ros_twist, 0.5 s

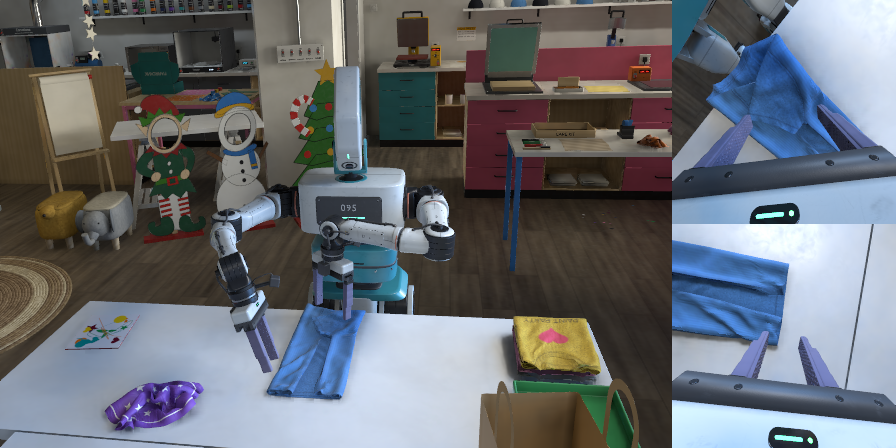R 647 -137 865, 7 29 -95, 100 -1 7, 52. L 306 -36 835, -1 -5 -100, 62 79 -4, 113. Base. Camera 1928 264 1725, -92 -16 -35, -15 99 -4

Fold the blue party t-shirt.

right_twist: {linear: {x: -0.009, y: 0.002, z: -0.003}, angular: {x: 0.00, y: 0.02, z: 0.00}}
right_gripper: {position: 0.052}
left_twist: {linear: {x: 0.060, y: 0.027, z: 0.058}, angular: {x: -0.09, y: 0.00, z: 0.62}}
left_gripper: {position: 0.097}
cmd_vel: {linear: {x: 0.000, y: 0.000}, angular: {z: 0.000}}
